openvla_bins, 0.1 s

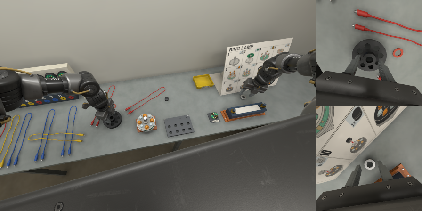R 563 -74 854, 3 43 90, 95 28 -16, 48. L -274 65 768, 0 50 87, 19 -85 49, 52. Base. Head -15 60. Camera 1543, 0 -50 -87

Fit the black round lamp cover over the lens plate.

128 128 128 128 128 128 111 128 128 129 128 128 128 121 128 128 128 128 128
